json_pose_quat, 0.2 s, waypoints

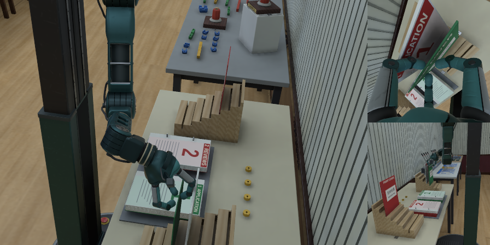R 339 -376 1027, 46 1 -89, -89 -1 -46, 26, tips 0 -16 138, 20 12 136, -20 12 137. Base. Camera 445 -1264 1900, -10 82 -57, 99 16 6
{"arm": {"position": [0.339, -0.376, 1.027], "rotation": [0.169, -0.692, 0.683, -0.165], "gripper": 0.026, "thumb": [0.000, -0.016, 0.138], "index": [0.020, 0.012, 0.136], "middle": [-0.020, 0.012, 0.137]}, "base": [0.000, 0.000, 0.000]}

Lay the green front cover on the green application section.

{"arm": {"position": [0.340, -0.376, 1.027], "rotation": [0.168, -0.692, 0.683, -0.164], "gripper": 0.018, "thumb": [0.000, -0.005, 0.142], "index": [0.021, 0.012, 0.136], "middle": [-0.021, 0.012, 0.137]}}
